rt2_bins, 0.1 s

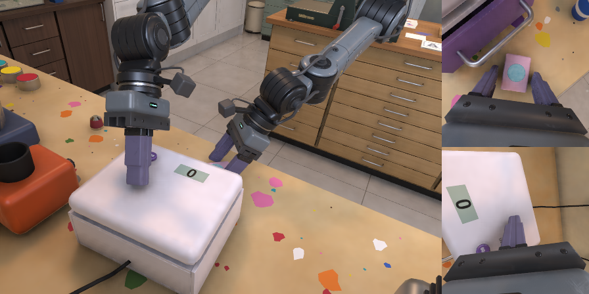R 720 -19 128, 50 34 -80, 85 -1 53, 0. L 514 11 18, 37 -38 -85, -72 -70 0, 66. Camera 966 250 454, -71 -38 -60, -52 85 7

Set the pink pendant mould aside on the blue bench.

0 128 128 128 128 128 128 255 128 128 128 128 128 128 173
